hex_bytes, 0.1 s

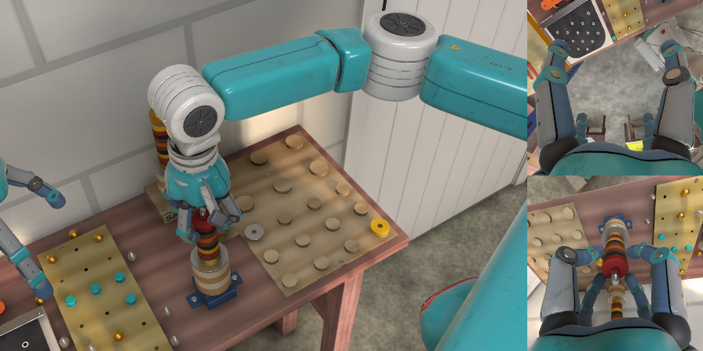R -95 640 494, 0 100 0, -92 0 40, 43, tips 0 -28 123, 28 0 123, 0 28 123, -27 0 123. L -262 445 313, 0 100 0, 61 0 79, 126, tips 0 73 123, 73 0 123, 0 -73 123, -73 0 123. Camera 819, -1 74 67, 100 2 0

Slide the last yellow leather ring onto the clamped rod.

7F37F57BF800800800A6280080080080180080D800800800800800800800800800800800800000800800800800800800800800800800800800
